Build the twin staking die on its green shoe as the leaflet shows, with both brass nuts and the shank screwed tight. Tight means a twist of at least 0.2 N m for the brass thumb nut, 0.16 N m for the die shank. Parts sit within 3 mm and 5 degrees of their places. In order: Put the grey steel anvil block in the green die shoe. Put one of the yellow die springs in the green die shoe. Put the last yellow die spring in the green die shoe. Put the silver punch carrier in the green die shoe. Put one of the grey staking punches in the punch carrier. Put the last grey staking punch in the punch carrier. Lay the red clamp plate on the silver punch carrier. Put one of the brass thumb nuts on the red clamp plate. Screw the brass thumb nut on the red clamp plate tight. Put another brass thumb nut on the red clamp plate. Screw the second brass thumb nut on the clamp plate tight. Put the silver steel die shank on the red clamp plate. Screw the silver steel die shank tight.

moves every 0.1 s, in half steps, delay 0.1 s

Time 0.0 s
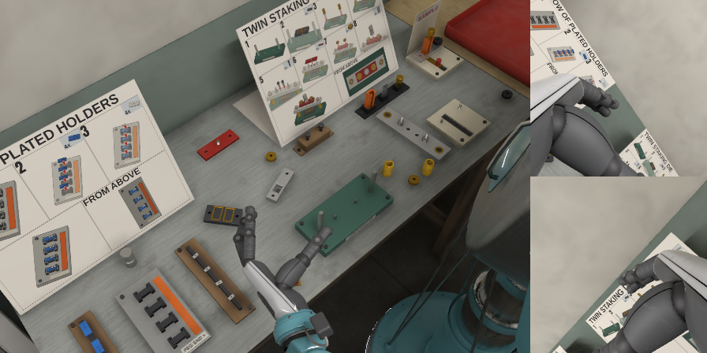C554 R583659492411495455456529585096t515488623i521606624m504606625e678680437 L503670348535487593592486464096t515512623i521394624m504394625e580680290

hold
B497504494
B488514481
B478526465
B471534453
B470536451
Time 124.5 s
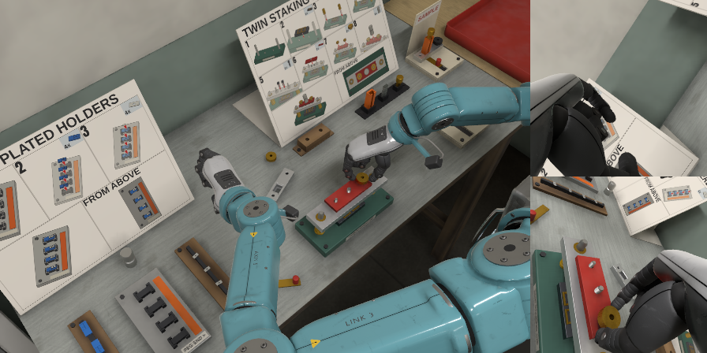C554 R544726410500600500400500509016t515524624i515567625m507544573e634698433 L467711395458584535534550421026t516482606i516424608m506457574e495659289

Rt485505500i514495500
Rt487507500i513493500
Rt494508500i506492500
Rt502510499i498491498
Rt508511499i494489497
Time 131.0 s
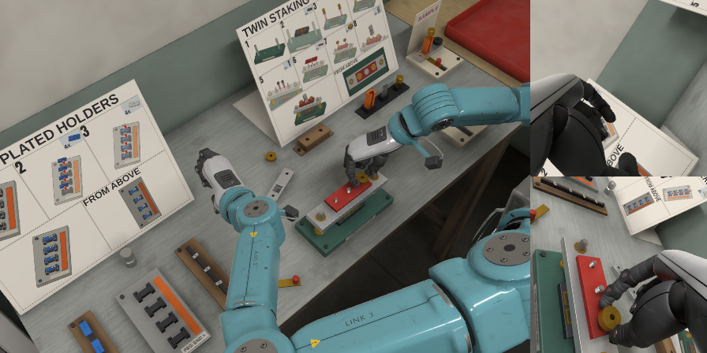C554 R544726410500600500400500509001t502535624i529558625m507544573e634698433 L467711395458584535534550421026t516482606i516424608m506457574e495659289

Ri495493497
Rt509505499i494494497
Rt510505498i494494497
Rt511506498i494493497
Rt511507497i494492497
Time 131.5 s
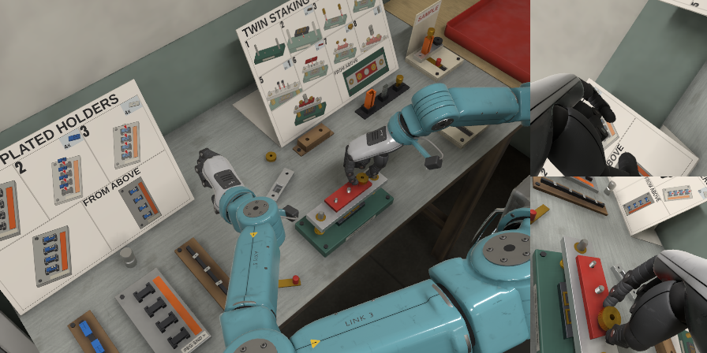C554 R544726410500600500400500509006t505532624i524561626m507544573e634698433 L467711395458584535534550421026t516482606i516424608m506457574e495659289

Rt511508497i495492497
Ri496491497
Rt508510497
Rt503497500i498503500
Rt501494500i499505500
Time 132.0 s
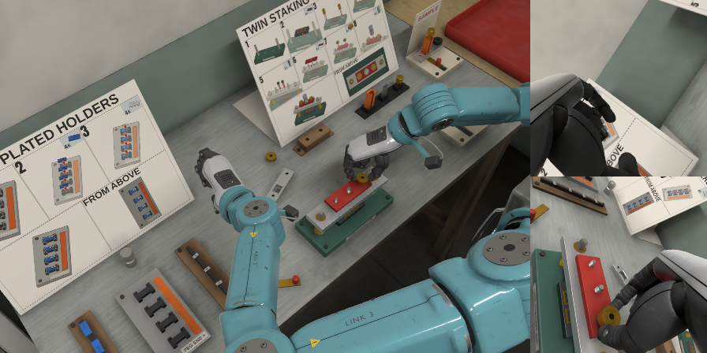C554 R544726410500600500400500509009t515529624i516563626m507544573e634698433 L467711395458584535534550420026t516482606i516424608m506457574e495659289

Rt499495500i501505500
Rt493498500i506502500
Rt487502500i512498500
Rt485506500i514494500
Rt490508500i510492500
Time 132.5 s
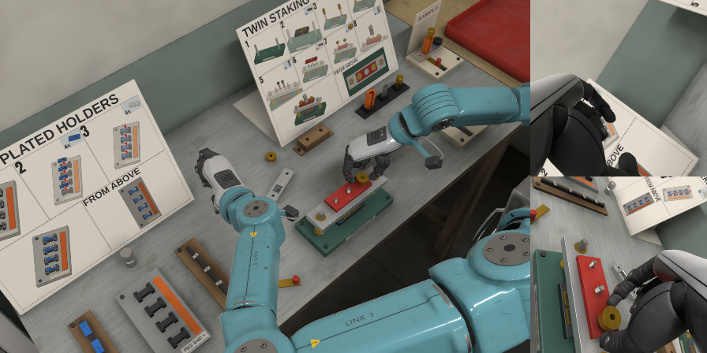C554 R544726410500600500400500509015t506525624i524566626m507544573e634698433 L467711395458584535534550421026t516482606i516424608m506457574e495659289

Rt498509500i503491499
Rt505511499i496490498
Rt508511499i493489497
Rt509506500i495493498
Rt508504500
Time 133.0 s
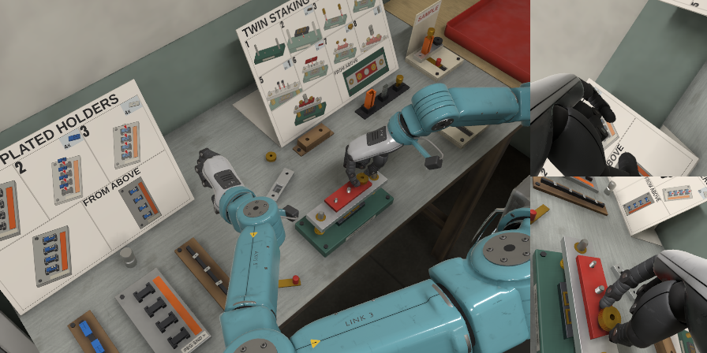C554 R544726410500600500400500509000t502535624i528557625m507544573e634698433 L467711395458584535534550421026t516482606i516424608m506457574e495659289

Rt509504499i496494497
Rt509505498i494494497
Rt510505498i493494497
Rt510506498i493494497
Rt510507497i494493497
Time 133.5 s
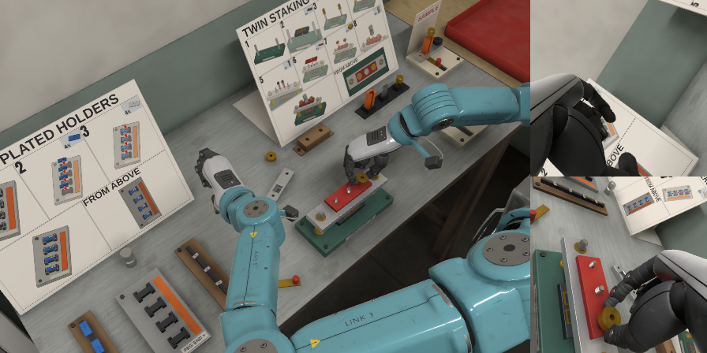C554 R544726410500600500400500508006t508531624i523560626m507544573e634698433 L467711395458584535534550421026t516482606i516424608m506457574e495659289

Rt509509497i495492497
Rt508509497
Rt503498500i498502500
Rt501495500i499505500
Rt500495500i500506500
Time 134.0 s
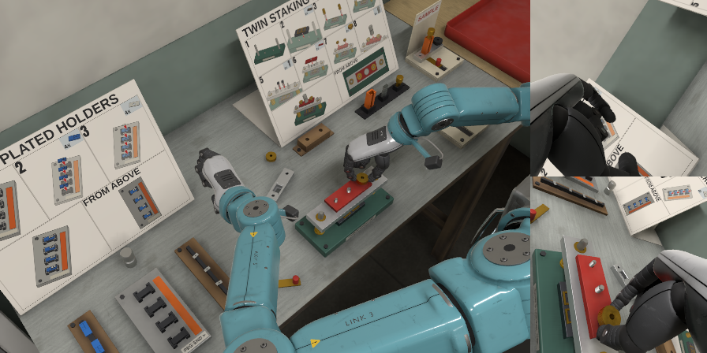C554 R544726410500600500400500509011t515528624i515563625m507544573e634698433 L467711395458584535534550420026t516482606i516424608m506457574e495659289

Rt496496500i504504500
Rt490500500i510500500
Rt485505500i514495500
Rt486508500i512493500
Rt494509500i506492500
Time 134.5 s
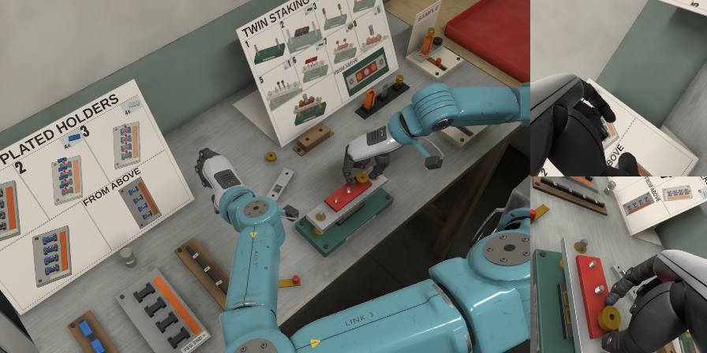C554 R544726410500600500400500509013t503526624i527565625m507544573e634698433 L467711395458584535534550420026t516482606i516424608m506457574e495659289

Rt503510499i499490498
Rt508511499i494489497
Rt509507500
Rt508505499i495494498
Rt508505499i495494498
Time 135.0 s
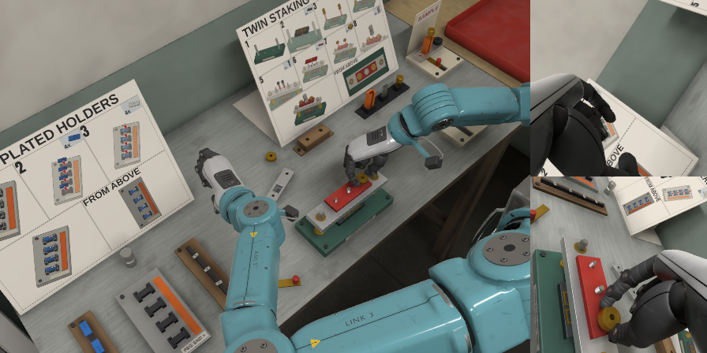C554 R544726410500600500400500509001t503535624i528557625m507544573e634698433 L467711395458584535534550421026t516482606i516424608m506457574e495659289

Rt509504499i495494498
Rt510505498i494494497
Rt511506498i494494497
Rt511507498i494493497
Rt511508497i495492497
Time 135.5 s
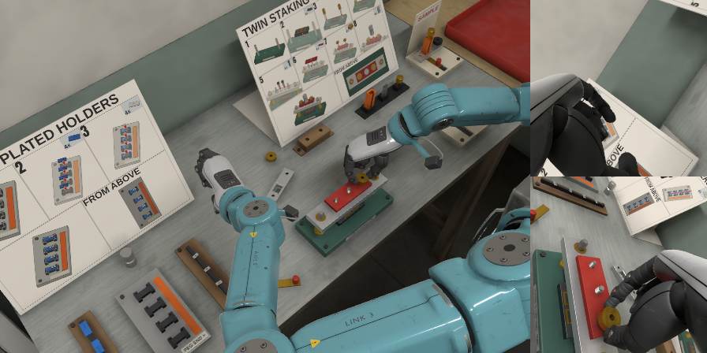C554 R544726410500600500400500508007t508530624i522561625m507544573e634698433 L467711395458584535534550420026t516482606i516424608m506457574e495659289

Ri496491497
Rt504499500i496502500
Rt502497500i498504500
Rt501495500i499506500
Rt499496500i503504500
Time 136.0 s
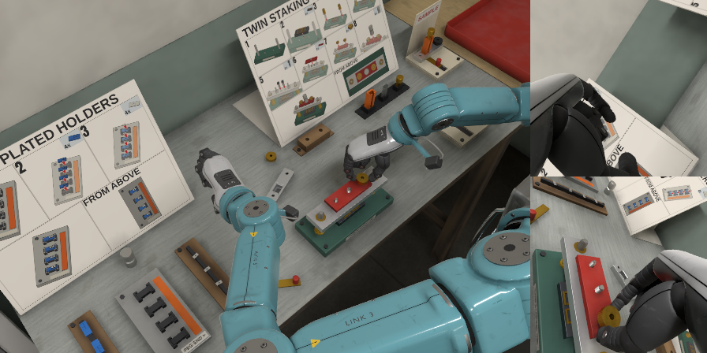C554 R544726410500600500400500509013t515526624i515565625m507544573e634698433 L467711395458584535534550420026t516482606i516424608m506457574e495659289

Rt492499500i508501500
Rt487504500i513497500
Rt485507500i513493500
Rt491508500i508492500
Rt499509499i501491499
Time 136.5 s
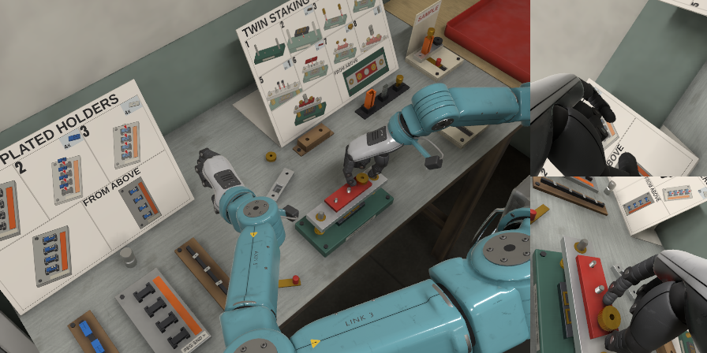C554 R544726410500600500400500509011t501528624i529563626m507544573e634698433 L467711395458584535534550421026t516482606i516424608m506457574e495659289

Rt506511499i495490498
Rt509511499i494489497
Rt508506500i495493498
Rt509505499
Rt509505499i495494497
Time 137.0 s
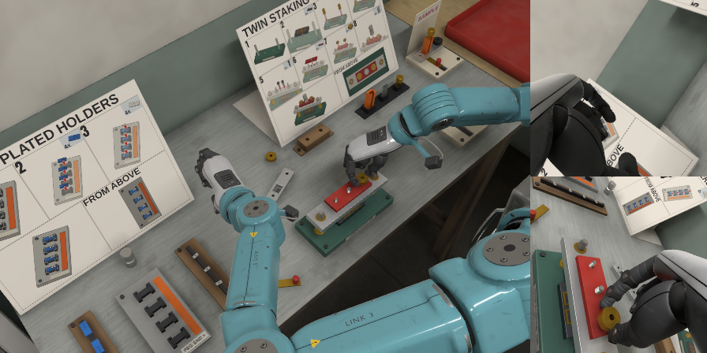C554 R544726410500600500400500509002t503534624i528558626m507544573e634698433 L467711395458584535534550421026t516482606i516424608m506457574e495659289

Rt510505498i494494497
Rt511506498i494494497
Rt511507498i493493497
Rt511508498i494492497
Rt510509497i495491497
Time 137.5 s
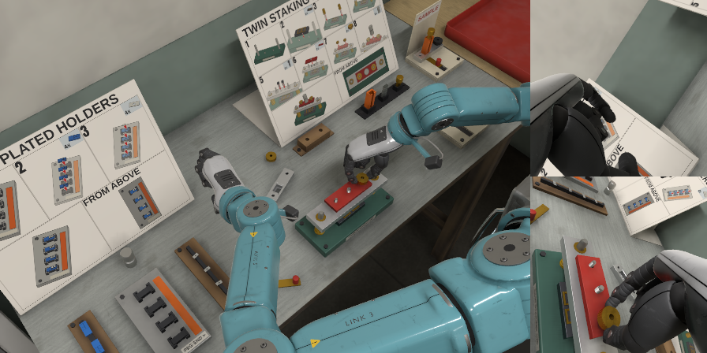C554 R544726410500600500400500509008t509530624i520562626m507544573e634698433 L467711395458584535534550420026t516482606i516424608m506457574e495659289

Rt509509497
Rt503497500i498502500
Rt502495500i500505500
Rt500495500i501505500
Rt495497500i505503500
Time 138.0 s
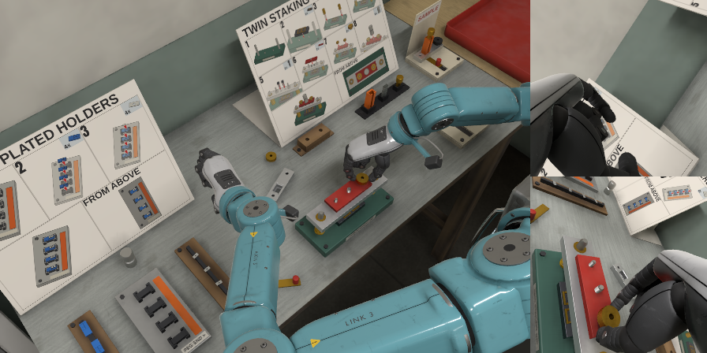C554 R544726410500600500400500509014t515526624i515566626m507544573e634698433 L467711395458584535534550420026t516482606i516424608m506457574e495659289

Rt489501500i511499500
Rt485506500i514495500
Rt488508500i511492500
Rt495509499i504492499
Rt504510499i497490498
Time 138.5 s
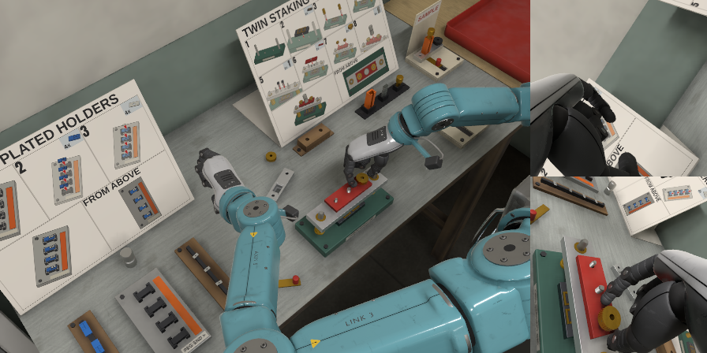C554 R544726410500600500400500509008t499529624i531562626m507544573e634698433 L467711395458584535534550421026t516482606i516424608m506457574e495659289

Rt509511499i494489497
Rt510506500i495492498
Ri495493498
Rt509505499
Rt508505498i494494497
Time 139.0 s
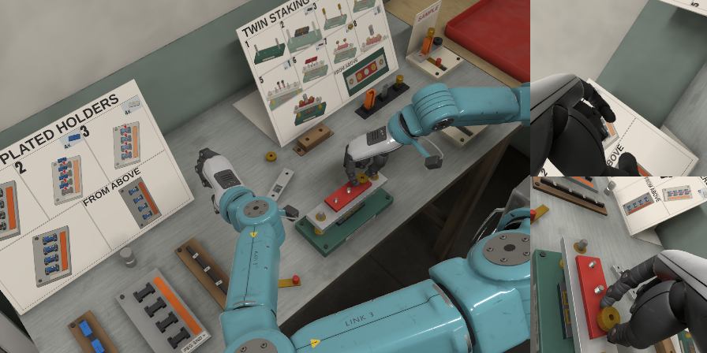C554 R544726410500600500400500509002t504534624i527558626m507544573e634698433 L467711395458584535534550420026t516482606i516424608m506457574e495659289

Rt510506498i494493497
Rt510506498i493493497
Rt510507498i494492497
Rt510508497i495492497
Ri497491497
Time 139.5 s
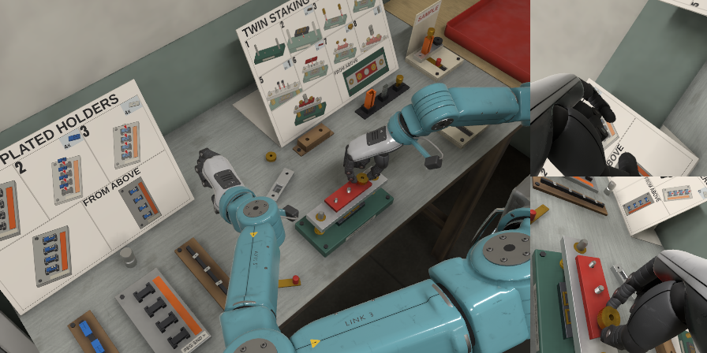C554 R544726410500600500400500509008t511529624i519562626m507544573e634698433 L467711395458584535534550420026t516482606i516424608m506457574e495659289

Rt503499500i497502500
Rt501496500i498505500
Rt500495500i499506500
Rt497496500i503504500
Rt491499500i509500500
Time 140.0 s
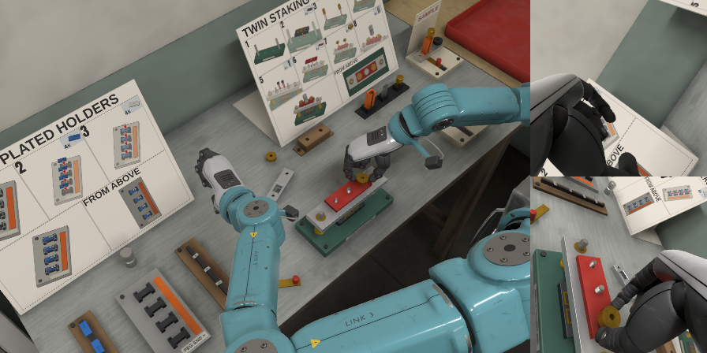C554 R544726410500600500400500509015t515525624i515567626m507544573e634698433 L467711395458584535534550421026t516482606i516424608m506457574e495659289

Rt486504500i514496500
Rt486507500i513493500
Rt492508499i507492499
Rt501510499i500491498
Rt507511499i494489497
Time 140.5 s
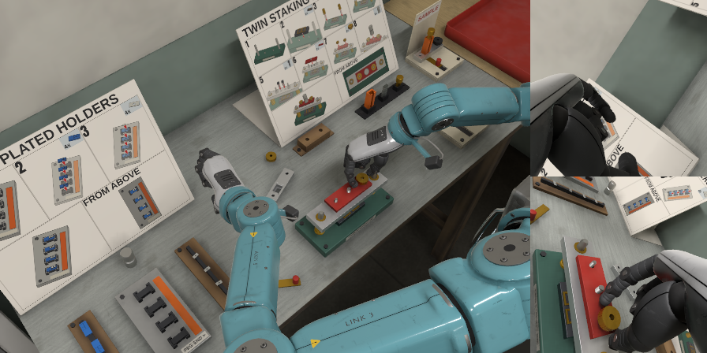C554 R544726410500600500400500509006t499531624i531560625m507544573e634698433 L467711395458584535534550421026t516482606i516424608m506457574e495659289

Rt509510499i494490497
Rt508505500i495493498
Ri496494498
Rt509504499i495494498
Rt510505498i494494497
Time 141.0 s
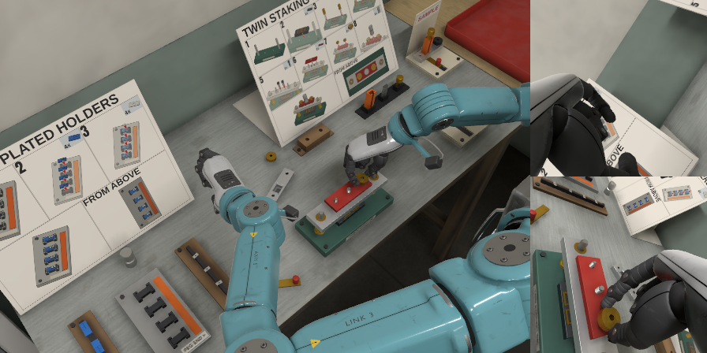C554 R544726410500600500400500509002t503534624i527558625m507544573e634698433 L467711395458584535534550421026t516482606i516424608m506457574e495659289

Rt511505498i494494497
Rt511506498i494494497
Rt511508497i495493497
Ri495492497
hold
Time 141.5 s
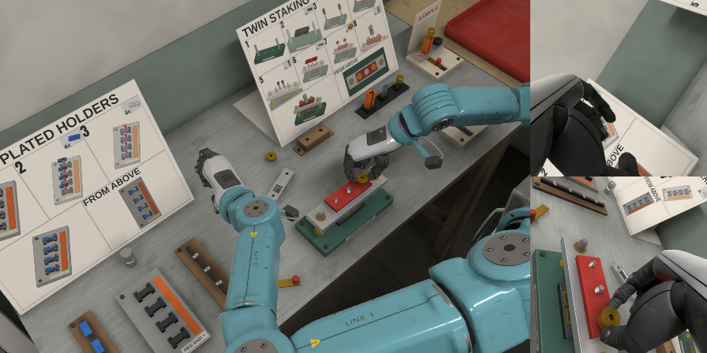C554 R544726410500600500400500509009t512529624i518562625m507544573e634698433 L467711395458584535534550420026t516482606i516424608m506457574e495659289

Rt503497500i498503500
Rt501495500i499506500
Rt499495500i501505500
Rt493498500i507503500
Rt487502500i512498500
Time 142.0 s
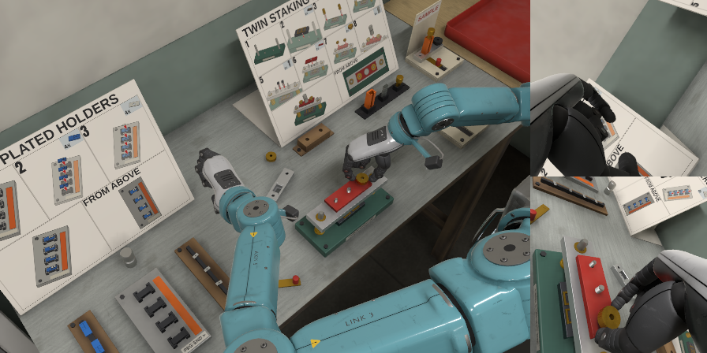C554 R544726410500600500400500509016t515524624i516567625m507544573e634698433 L467711395458584535534550421026t516482606i516424608m506457574e495659289

Rt485506500i514494500
Rt490508500i510492500
Rt498509500i503492500
Rt505511499i496490498
Rt508511499i493489497
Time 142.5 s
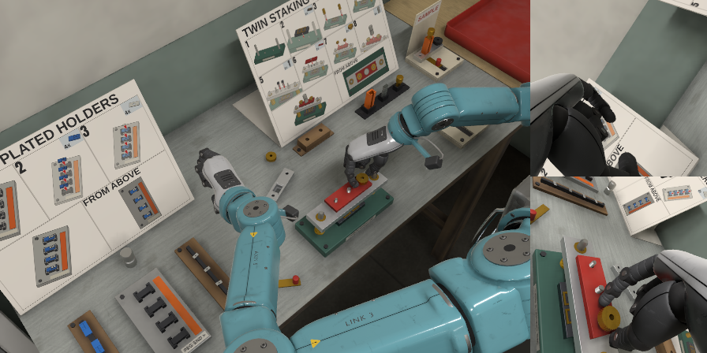C554 R544726410500600500400500509004t500533624i531559625m507544573e634698433 L467711395458584535534550421026t516482606i516424608m506457574e495659289

Rt509506500i495492498
Ri495493498
Rt509505499i496494498
Rt509505498i494494497
Rt510505498i494494497
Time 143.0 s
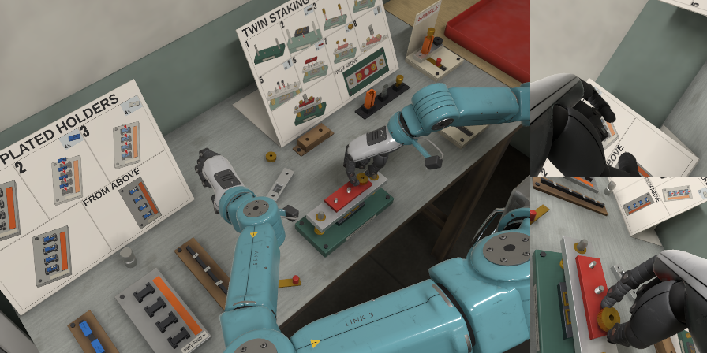C554 R544726410500600500400500509003t504533624i526558626m507544573e634698433 L467711395458584535534550421026t516482606i516424608m506457574e495659289

Rt511506498i494493497
Rt511507498i494493497
Rt510509497i495492497
Rt509510497
Rt504498500i497502500
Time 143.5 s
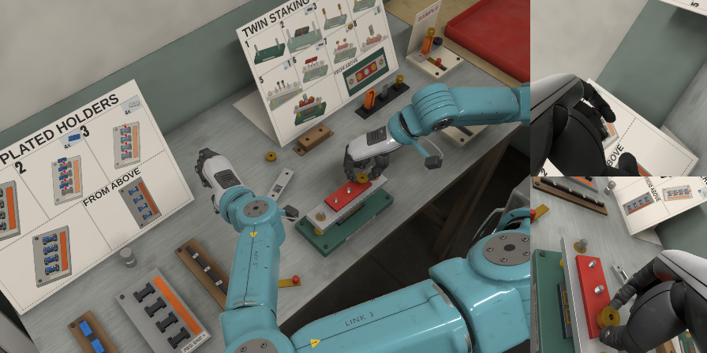C554 R544726410500600500400500509009t512529624i517562626m507544573e634698433 L467711395458584535534550420026t516482606i516424608m506457574e495659289

Rt502495500i499505500
Rt501495500i500505500
Rt496497500i504503500
Rt490501500i510500500
Rt485505500i514495500
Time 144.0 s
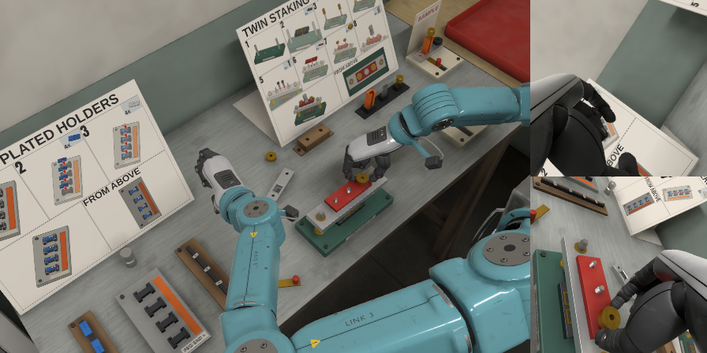C554 R544726410500600500400500509017t513524624i517567626m507544573e634698433 L467711395458584535534550421026t516482606i516424608m506457574e495659289

Rt487507500i513493500
Rt494508499i506492499
Rt502510499i498491498
Rt508511499i494489497
Rt510507500i494492498
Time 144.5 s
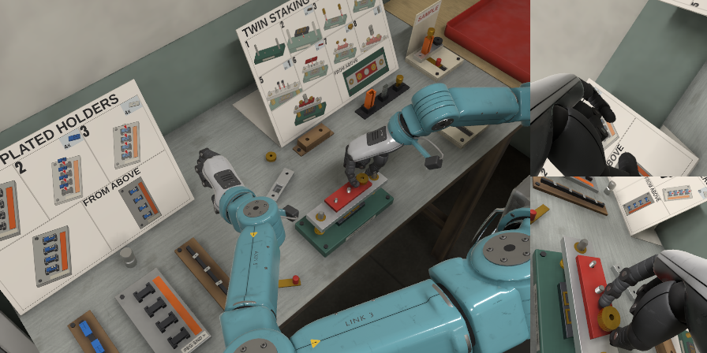C554 R544726410500600500400500509002t501534624i530558625m507544573e634698433 L467711395458584535534550421026t516482606i516424608m506457574e495659289

hold
Rt509505500i495493498
Rt509505499i494493497
Rt510505498i494493497
Rt511506497i494493496
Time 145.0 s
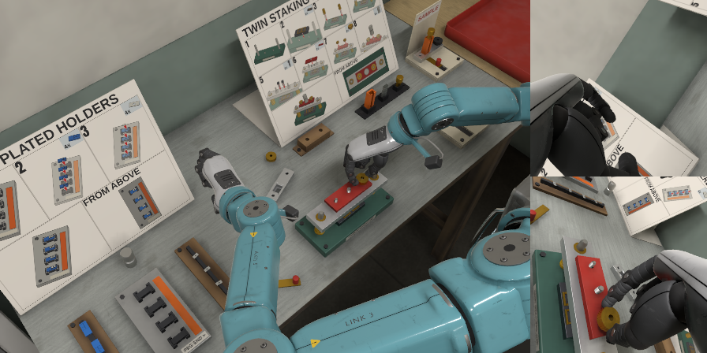C554 R544726410500600500400500508005t505532624i525560626m507544573e634698433 L467711395458584535534550421026t516482606i516424608m506457574e495659289

Rt510507497i494492497
Rt510508497i495492497
Ri496491497
Rt504499500i497501500
Rt501496500i498504500
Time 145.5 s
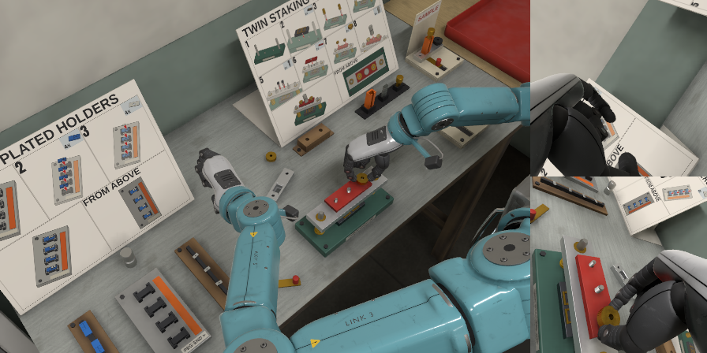C554 R544726410500600500400500509009t515529624i516562625m507544573e634698433 L467711395458584535534550420026t516482606i516424608m506457574e495659289

Rt500495500i499506500
Rt498496500i502504500
Rt492499500i508501500
Rt487503500i513496500
Rt486507500i514493500
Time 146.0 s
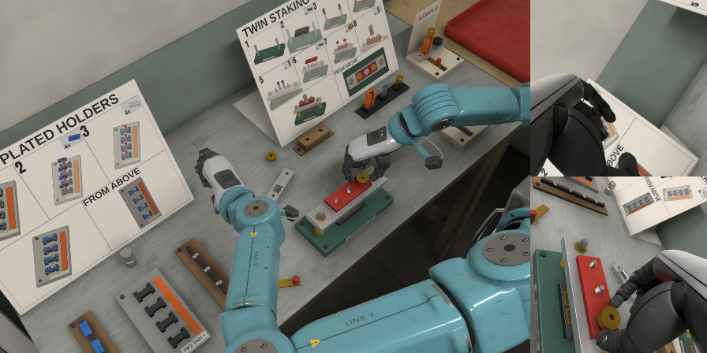C554 R544726410500600500400500509016t510524624i520567625m507544573e634698433 L467711395458584535534550421026t516482606i516424608m506457574e495659289

Rt491508500i508492500
Rt499509500i501492499
Rt506511499i495490498
Rt509511499i494489497
Rt508505500i495493498
